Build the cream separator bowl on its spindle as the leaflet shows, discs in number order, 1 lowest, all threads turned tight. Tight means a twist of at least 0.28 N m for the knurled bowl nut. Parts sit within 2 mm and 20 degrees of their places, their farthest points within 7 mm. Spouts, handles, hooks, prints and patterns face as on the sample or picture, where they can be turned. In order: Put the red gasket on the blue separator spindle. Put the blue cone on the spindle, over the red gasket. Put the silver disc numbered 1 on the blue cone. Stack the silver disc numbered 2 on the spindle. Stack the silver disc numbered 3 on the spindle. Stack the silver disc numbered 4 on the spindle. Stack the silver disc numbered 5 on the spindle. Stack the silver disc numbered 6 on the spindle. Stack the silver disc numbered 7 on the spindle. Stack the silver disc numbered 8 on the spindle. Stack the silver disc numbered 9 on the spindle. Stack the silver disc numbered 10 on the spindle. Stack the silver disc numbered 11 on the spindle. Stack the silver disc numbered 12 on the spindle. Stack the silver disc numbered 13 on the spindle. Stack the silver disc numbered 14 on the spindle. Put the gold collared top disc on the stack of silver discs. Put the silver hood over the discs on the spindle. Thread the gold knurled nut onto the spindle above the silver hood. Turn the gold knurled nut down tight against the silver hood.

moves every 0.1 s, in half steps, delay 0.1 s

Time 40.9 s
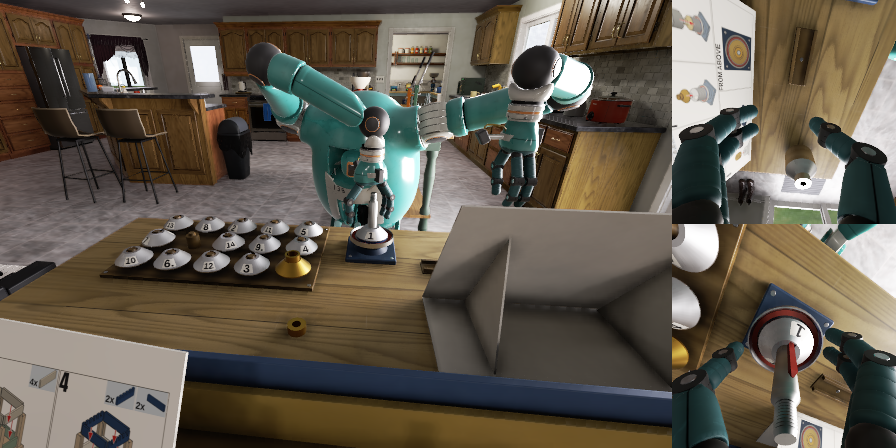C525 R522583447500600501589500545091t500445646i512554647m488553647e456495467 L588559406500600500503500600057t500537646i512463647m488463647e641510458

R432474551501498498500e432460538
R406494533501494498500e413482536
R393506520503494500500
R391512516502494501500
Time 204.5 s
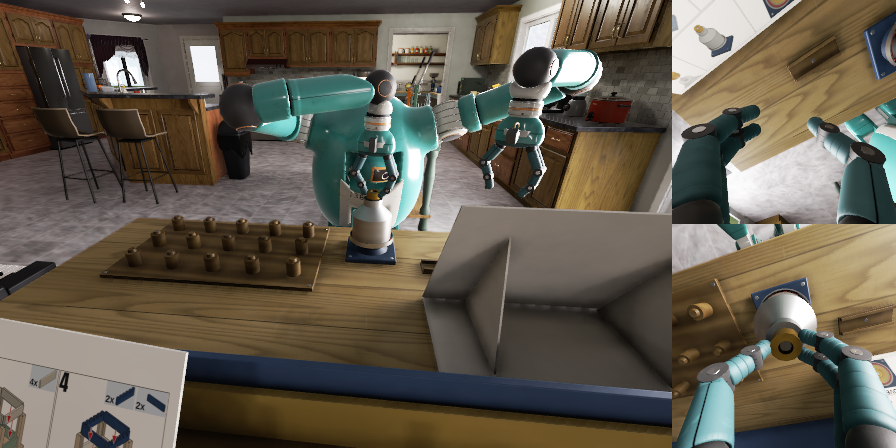C525 R525567439500600500594500467026t500478645i512523647m488521646e452519428 L595559418500600500425500566053t500535646i512466647m488466647e652502468

R500500503498586499500t500530485i500475490m500476491
R500500503500604500500i500474490
R500498503500610500500m500476490e498470509
R503498502498612499500
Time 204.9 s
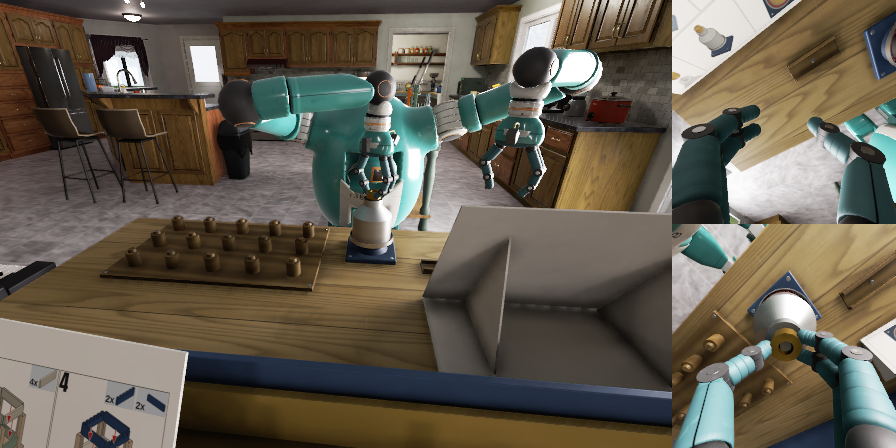C525 R525567440500600500557500418024t500480645i512522646m488520646e451514429 L595558418500600500425500566053t500535646i512466647m488466647e652502468

R502498501498610499500t500527487i500476491m500478492
R502498501498608499500t500522491i500480493m500482494e501474508
R503498500500610500500t500521491m500483494
R503498500500610500500i500481493
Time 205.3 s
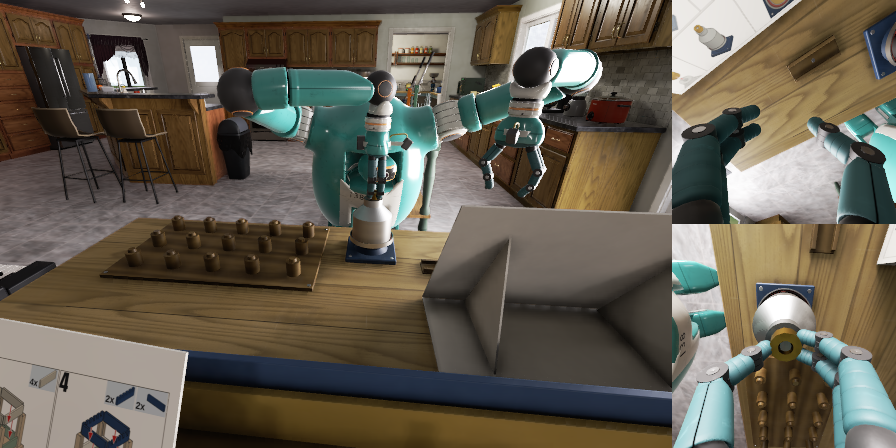C525 R525567440500600499479499402025t500479645i512522647m488520646e451509431 L595558418500600500425500566053t500535646i512466647m488466647e652501468

R501498498498610499500t500521491e499470512
R501498498498610499500
R501498498498610499500
R500498497498608499500e500472513
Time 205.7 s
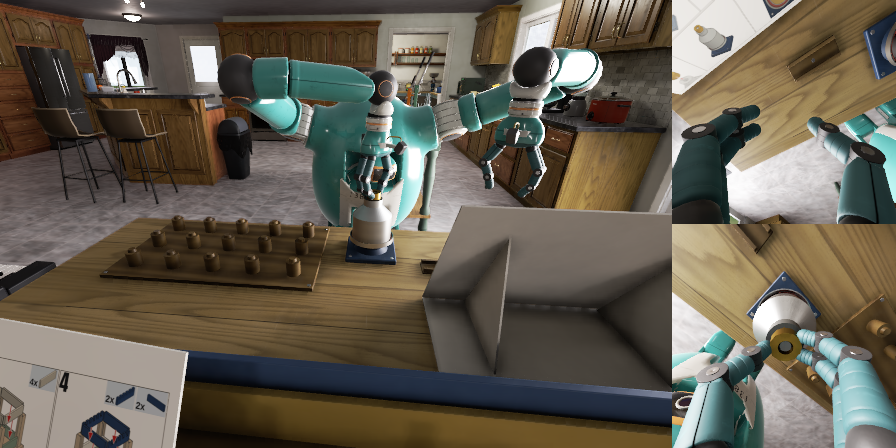C525 R526567440500600500414500450025t500479645i512522647m488520646e451504433 L595558418500600500425500566053t500535646i512466647m488466647e652501468

R500498497498608499500
R500498497498610499500t500522490i500480493m500482493
R500498497498610499500t500525488i500477491m500479492e502472514
R498498496500610500500t500521491i500481493m500483494
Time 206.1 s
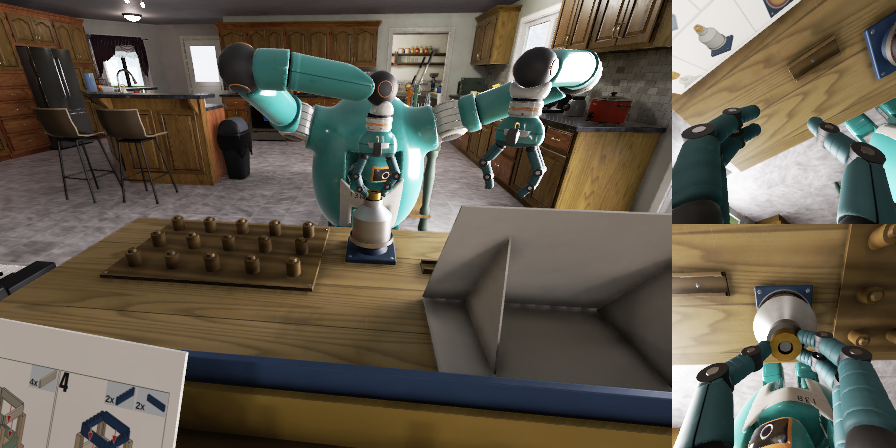C525 R526568439500600500404500529025t500479645i512522647m488520646e452498436 L595558418500600500425500566053t500535646i512466647m488466647e652502468

R497498498500610500500t500524489i500479492m500481493
R497498498498608499500t500527487i500477491m500479491e504468518
R497498498498608499500t500529485i500474489m500476490
R497498498498610499500
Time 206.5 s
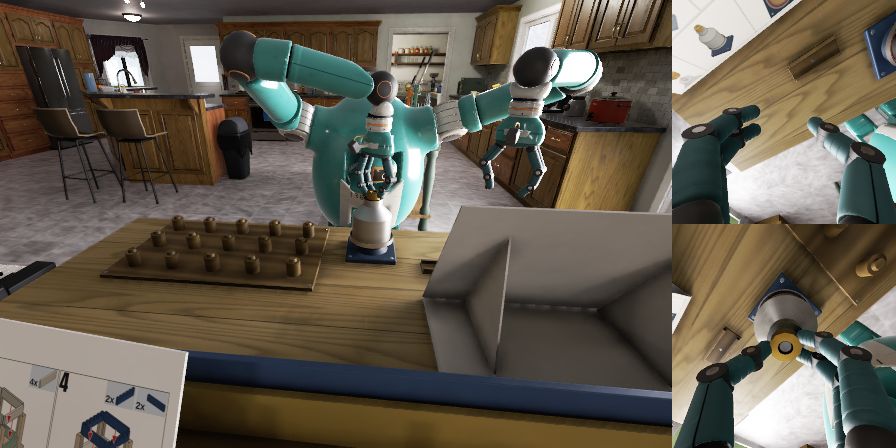C525 R526568439500600500456500590024t500479645i512522647m488520646e453492439 L595558418500600500425500566053t500535646i512466647m488466647e652502468

R496496499500610500500e507468521
R496496499500608500500
R496496499499608502500
R496496499497610500500
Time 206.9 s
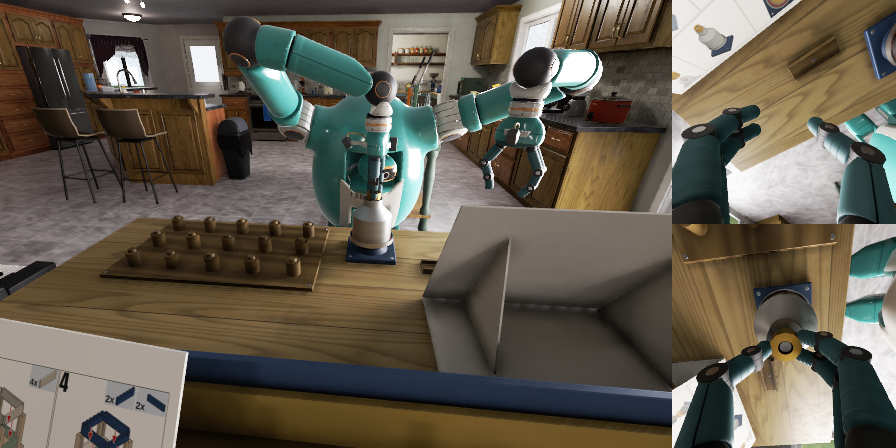C525 R526568439500600500536500593024t500480645i512522646m488520646e454485443 L596559418500600500425500566053t500535646i512466647m488466647e652502468

R494496501498610499500t500522490i500480493m500482493e512466527
R496496502498608499500t500508497i500493498m500494498
R497496500500602500500t500499500i500501500m500501500
R497496500500564500500t500498500i500502500m500502500
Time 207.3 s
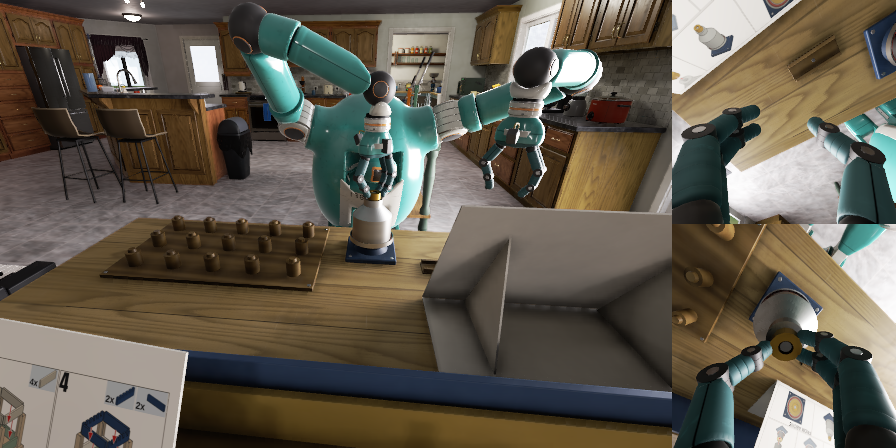C525 R525568439501600500593499538026t500479645i512523647m488521646e457479448 L595558418500600500425500566053t500535646i512466647m488466647e652502468

R497496500499514502500t500497500i500503500m500502500
R500498500499458502500t500496500i500503500m500503500
R501502498502414501500t500497500
R500502500502394501500e486530476
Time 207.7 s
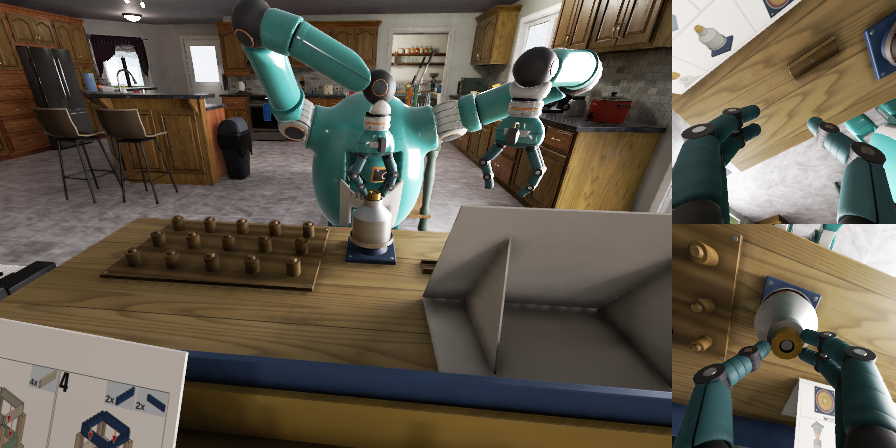C525 R525567439500600499591500542033t500475645i512527647m488524647e456481447 L595558418500600500425500566053t500535646i512466647m488466647e652502468

R500502500502390501500
R502500501500390500500m500501500
R503500500500392500500t500499500
R503500500502392501500m500501500e495526483
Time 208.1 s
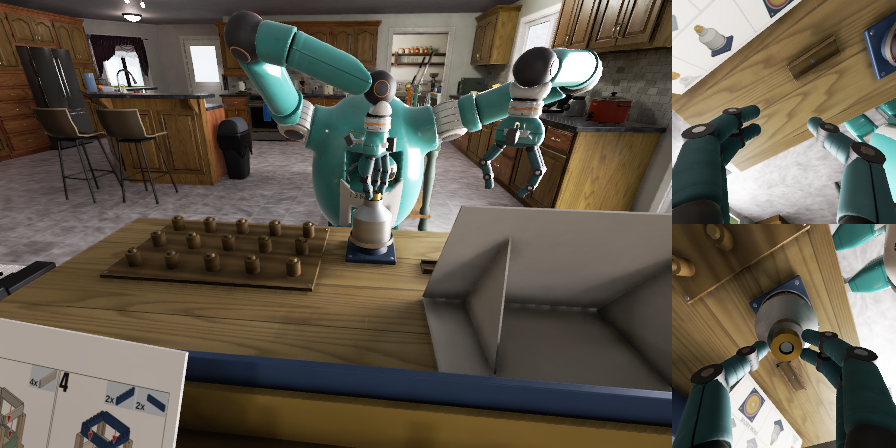C525 R525567439501600500531500595035t500474645i512527647m488526647e453488442 L595559418500600500425500566053t500535646i512466647m488466647e652502468

R503502500502390501500
R502500501500390500500t500499501
R502500501500392500500
R500500503499392502500t500499500e498524486
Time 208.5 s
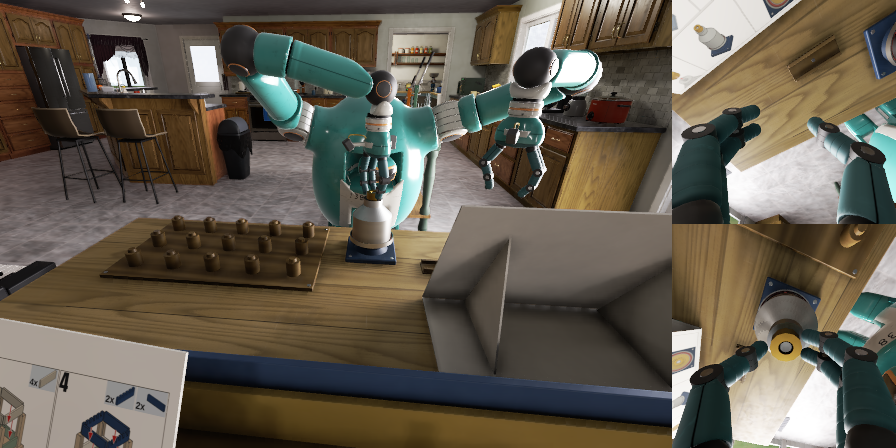C525 R526567439501600500452500587037t500473646i512527647m488526647e452494438 L595558418500600500425500566053t500535646i512466647m488466647e652502468

R500500503500390503500
R502500501502390501500
R502502501502392501500e497524488
R500500503500392500500
